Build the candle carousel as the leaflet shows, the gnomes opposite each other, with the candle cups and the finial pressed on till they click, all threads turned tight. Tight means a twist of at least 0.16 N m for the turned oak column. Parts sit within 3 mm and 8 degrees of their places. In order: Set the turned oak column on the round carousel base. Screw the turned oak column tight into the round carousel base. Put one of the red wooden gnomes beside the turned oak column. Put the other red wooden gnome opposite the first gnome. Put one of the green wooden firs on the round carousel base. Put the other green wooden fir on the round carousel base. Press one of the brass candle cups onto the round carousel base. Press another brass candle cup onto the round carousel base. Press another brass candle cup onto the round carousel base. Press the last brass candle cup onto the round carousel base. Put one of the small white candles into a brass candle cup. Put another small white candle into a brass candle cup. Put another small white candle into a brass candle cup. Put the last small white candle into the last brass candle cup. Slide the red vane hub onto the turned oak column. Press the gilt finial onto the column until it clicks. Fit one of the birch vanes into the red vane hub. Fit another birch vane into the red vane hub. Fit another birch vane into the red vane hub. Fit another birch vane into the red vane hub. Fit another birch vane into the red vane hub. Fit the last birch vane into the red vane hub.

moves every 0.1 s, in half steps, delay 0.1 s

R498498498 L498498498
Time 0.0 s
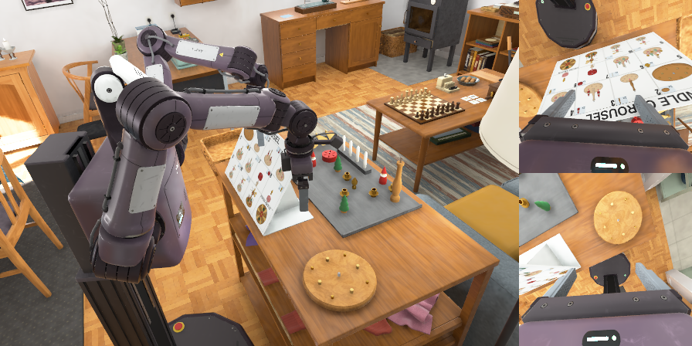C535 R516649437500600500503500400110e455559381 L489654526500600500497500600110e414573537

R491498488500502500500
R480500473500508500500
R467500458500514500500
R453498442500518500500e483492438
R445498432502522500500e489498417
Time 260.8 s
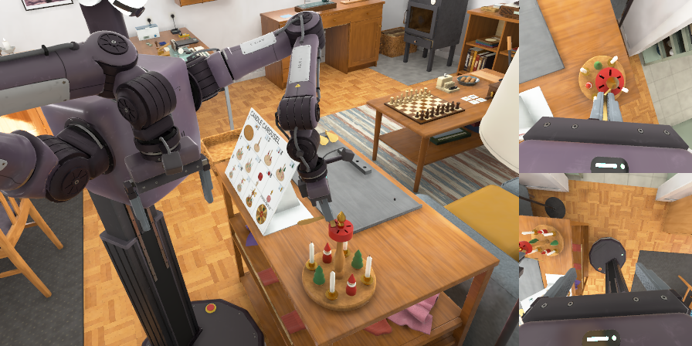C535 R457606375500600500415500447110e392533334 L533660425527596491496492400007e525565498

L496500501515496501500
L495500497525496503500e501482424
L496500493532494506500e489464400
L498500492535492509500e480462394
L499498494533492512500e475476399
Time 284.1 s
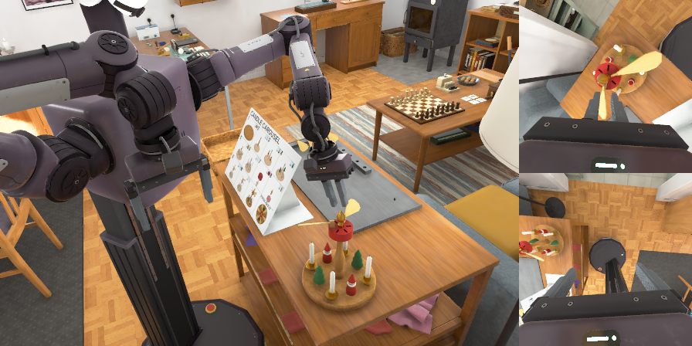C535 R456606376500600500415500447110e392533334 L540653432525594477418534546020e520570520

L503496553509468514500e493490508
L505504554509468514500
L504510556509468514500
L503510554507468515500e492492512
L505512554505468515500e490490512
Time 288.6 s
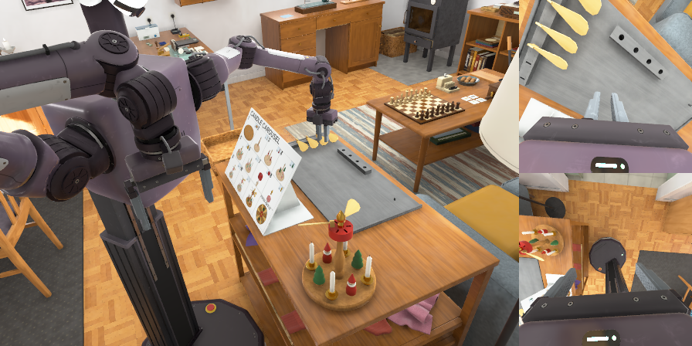C535 R457606376500600500415500447110e392533334 L548687570506600496582493444020e477591559

L492510551497468486500
L494510550497468484500
L492512549497468484500
L490510551497468484500
L492510551499468484500
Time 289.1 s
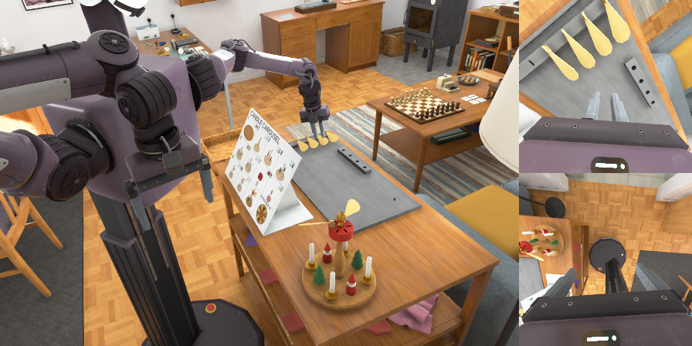C535 R457606376500600500415500447110e392533334 L547691584521598496594479473020e469594560

L492510551499468484500
L494510550501468484500
L492510551503468483500
L492508551503468483500e468534494
L490508551505468483500e470540494
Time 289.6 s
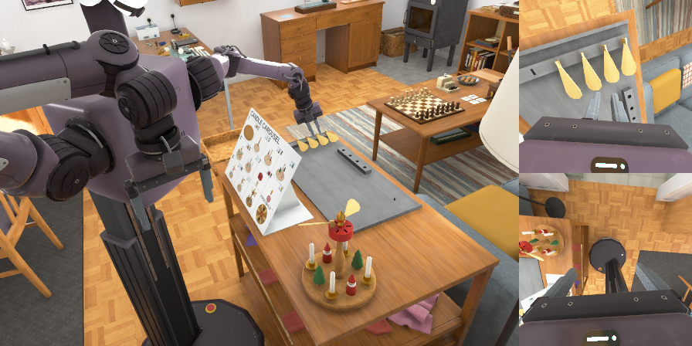C535 R457606376500600500415500447110e392533334 L545695599535593504593464503020e462599561

L490510551505468483500e476536493
L492510549505472485500
L492508542507476484500
L494504532506480489500
L494502522505486493500
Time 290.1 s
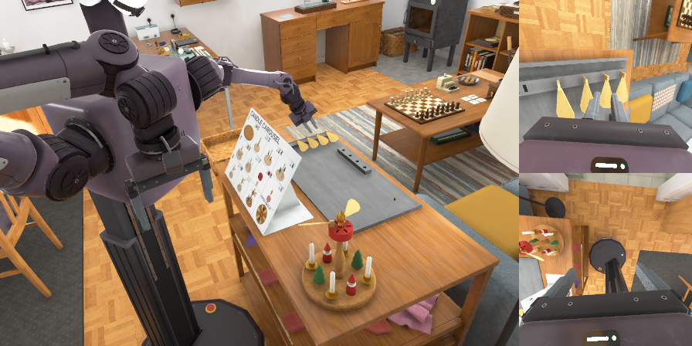C535 R457606376500600500415500447110e392533334 L544698612546586520583450526020e455607559

L497498513503492495500
L495498503
hold
hold
hold
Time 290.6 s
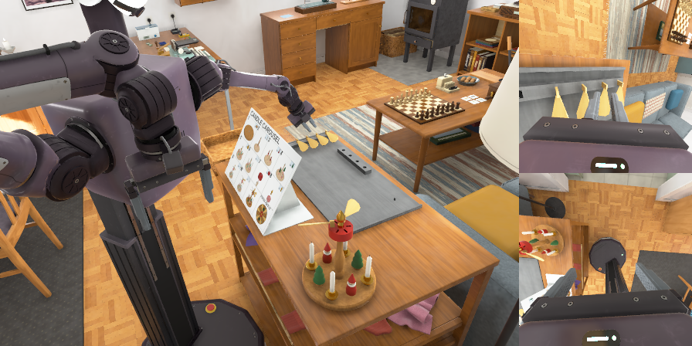C535 R457606376500600500415500447110e392533334 L543699616548584525579447531020e454609558

hold
L500496498
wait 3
L507514503
L516530507500502500500e538526488
L520538510e549536482
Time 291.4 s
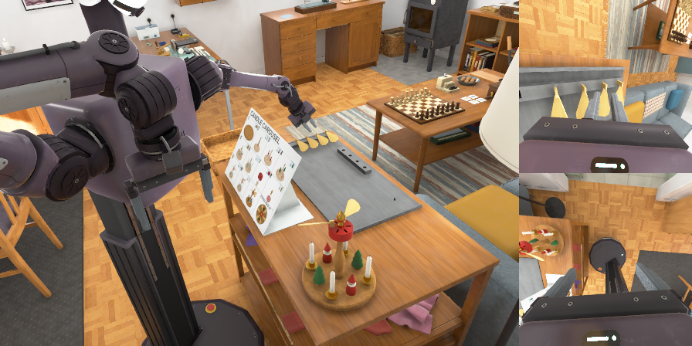C535 R457606376500600500415500447110e392533334 L544700616548584525579447530020e456610558

L520540510e557534478
L516528509e549524482
L509514504e534516487
L500504500
L496500499
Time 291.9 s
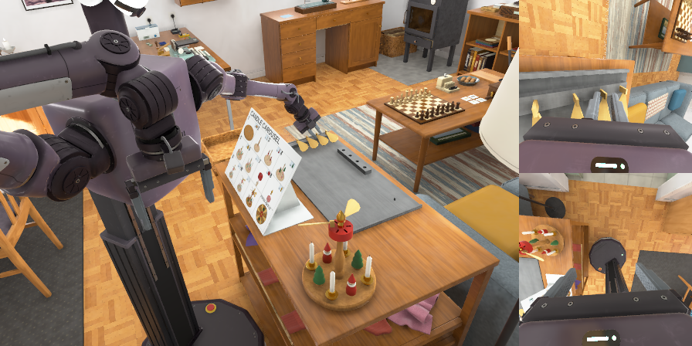C535 R457606376500600500415500447110e392533334 L550709619548584524579447530020e468617554

hold
L498498498500500500497
hold
hold
hold
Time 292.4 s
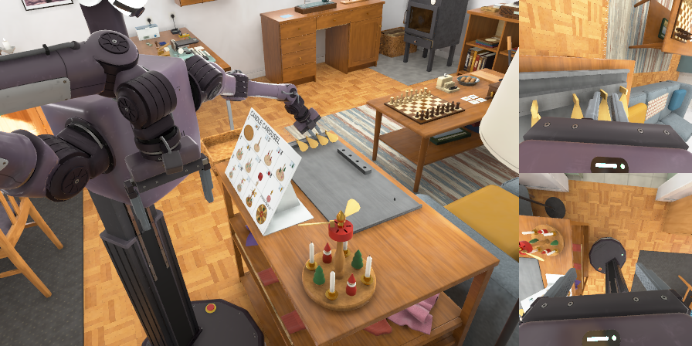C535 R457606376500600500415500447110e392533334 L550709618548584524579447530020e469618553

L498498498500500500497
hold
L498496498500500500497
hold
hold
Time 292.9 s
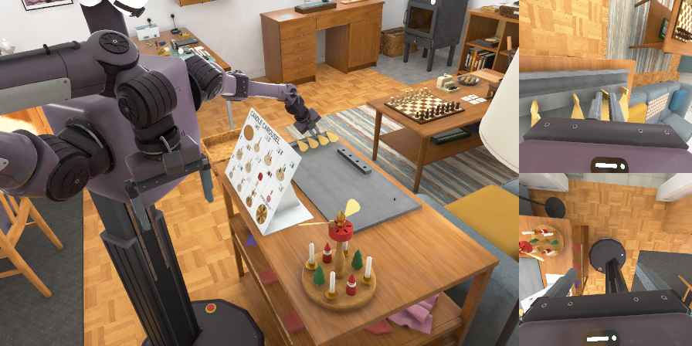C535 R457606376500600500415500447110e392533334 L550710618548585524579447530012e469618553

hold
L496490499500500500497
L496482499
L498472498e486500501
L498468498e484504499
L498478498
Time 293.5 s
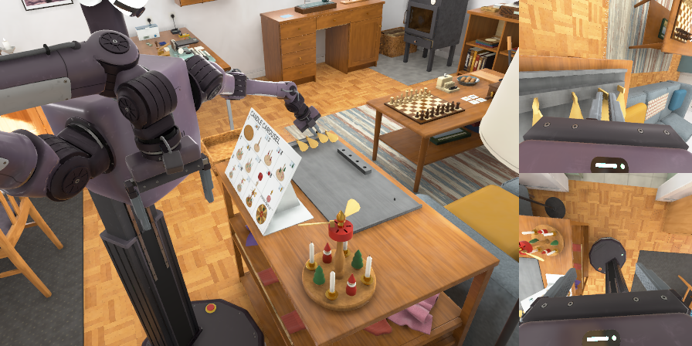C535 R457606376500600500415500447110e392533334 L550706619547585524579447530011e467617554

L498490498
hold
L498498498
hold
hold
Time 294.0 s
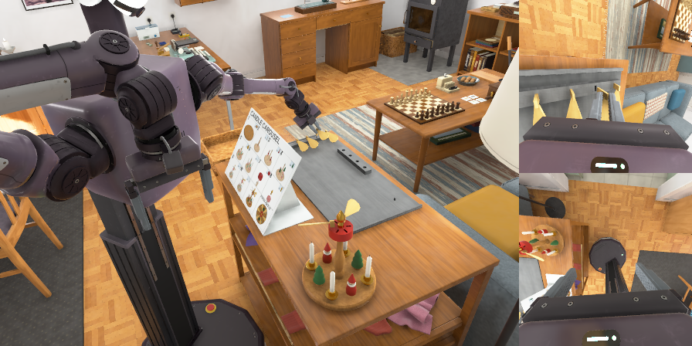C535 R457606376500600500415500447110e392533334 L550704618547585524579447530011e465617554

L496498499
hold
L496498499
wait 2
L498488498
L500478498e492498500
L510466498e502500500
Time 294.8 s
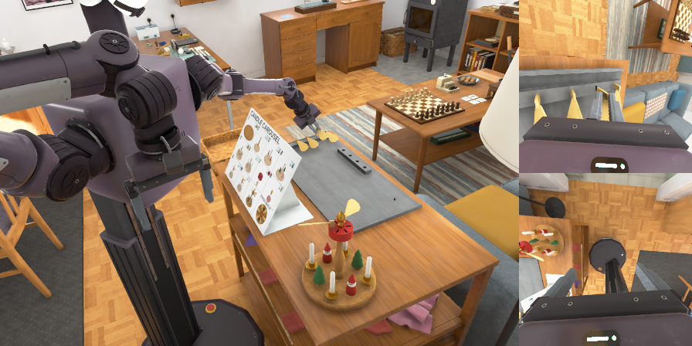C535 R457606376500600500415500447110e392533334 L549703619547585524579447530011e464617554

L524460499
L539460500
L545470501e549494490
L541478500
L528486498
